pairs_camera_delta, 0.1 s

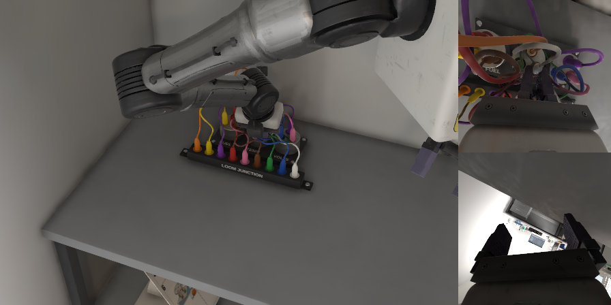R 401 53 1207, -48 88 9, 85 43 30, 94. L 75 -49 1442, 13 43 90, 96 19 -22, 11. Base. Camera 1827, 0 -75 -66

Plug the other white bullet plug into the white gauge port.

R: position x=+0 y=+2 z=-2 rotation rx=-0.1 ry=+0.0 rz=+0.0 | L: position x=-1 y=+15 z=-4 rotation rx=-2.5 ry=-0.5 rz=+0.4 grip=-11 | base forward=+0 left=+0 turn_left=+0.0
